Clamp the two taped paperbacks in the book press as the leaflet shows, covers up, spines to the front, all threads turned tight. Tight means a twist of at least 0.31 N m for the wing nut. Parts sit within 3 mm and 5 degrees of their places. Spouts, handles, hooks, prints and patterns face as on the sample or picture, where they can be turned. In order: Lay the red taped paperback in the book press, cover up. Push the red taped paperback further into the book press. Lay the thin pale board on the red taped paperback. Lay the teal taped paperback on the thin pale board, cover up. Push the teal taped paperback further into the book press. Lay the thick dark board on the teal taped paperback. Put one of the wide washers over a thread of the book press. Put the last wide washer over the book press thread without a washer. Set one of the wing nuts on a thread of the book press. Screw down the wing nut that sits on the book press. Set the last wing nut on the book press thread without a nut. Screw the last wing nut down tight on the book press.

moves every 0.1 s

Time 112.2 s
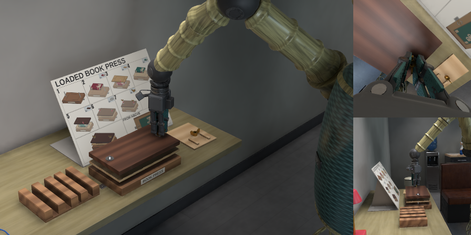C529 R489751688500600500540500592015e543609622

R500497500500516500500
R500497500500516500500
R500497500500516500500
R500497500500516500500
R500497500500515500500e501500499
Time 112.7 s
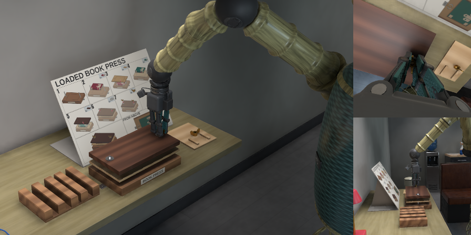C529 R489751688500600500566500575015e542613616

R500497500500509501500
hold
hold
R500499499500500500500
hold
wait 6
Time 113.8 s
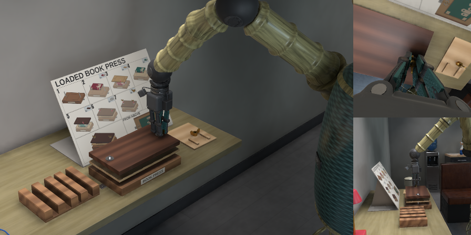C529 R489751688500600500570500572015e542612617

R500500500500500500540
R500500500500500500540
R500500500500500500540
R501500500500500500525
hold
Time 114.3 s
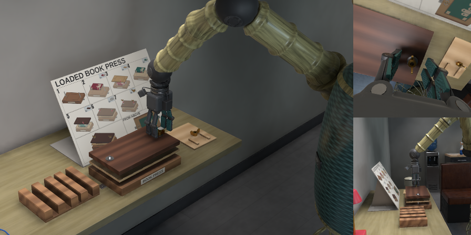C529 R489751689500600500570500572061e542612617

R500499499
hold
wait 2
R500499500
R500498501500496500500
R500498501500477500500
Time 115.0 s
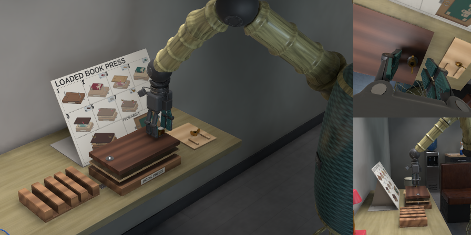C529 R489751689500600500568500573061e542612618

R500499500500456500500
R501499500500447500500
R501500500500446500500
R500500499499446500500
R500500499499446500500
